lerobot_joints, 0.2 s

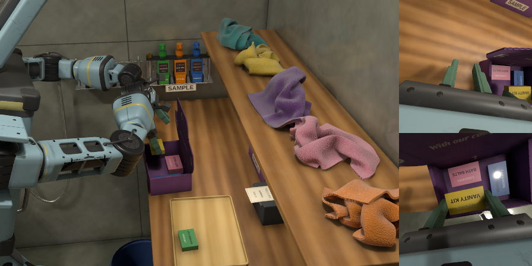R joints 86 -10 -74 64 44 -95 81, 536 99 103, 30 -7 -95, -23 -97 0, 73. L joints 82 47 -70 90 67 -53 23, 628 233 116, 51 -32 -80, -36 -92 14, 30. Torso joints 469. Base. Camera 76 -1160 937, 38 77 -51, 90 -44 1
{"right_j1.pos": 86.3, "right_j2.pos": -10.2, "right_j3.pos": -74.5, "right_j4.pos": 64.4, "right_j5.pos": 43.8, "right_j6.pos": -94.6, "right_j7.pos": 81.3, "right_grip.pos": 67, "left_j1.pos": 82.5, "left_j2.pos": 46.9, "left_j3.pos": -70.5, "left_j4.pos": 89.8, "left_j5.pos": 67.0, "left_j6.pos": -53.4, "left_j7.pos": 22.9, "left_grip.pos": 27, "t1.pos": 469.4, "forward.pos": 0.0, "left.pos": 0.0, "turn_left.pos": 0.0}

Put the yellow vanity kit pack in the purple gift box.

{"right_j1.pos": 86.0, "right_j2.pos": -10.1, "right_j3.pos": -75.2, "right_j4.pos": 64.0, "right_j5.pos": 43.9, "right_j6.pos": -93.6, "right_j7.pos": 81.5, "right_grip.pos": 65, "left_j1.pos": 82.5, "left_j2.pos": 46.9, "left_j3.pos": -70.5, "left_j4.pos": 89.8, "left_j5.pos": 67.0, "left_j6.pos": -53.4, "left_j7.pos": 22.9, "left_grip.pos": 27, "t1.pos": 469.5, "forward.pos": 0.0, "left.pos": 0.1, "turn_left.pos": 0.0}
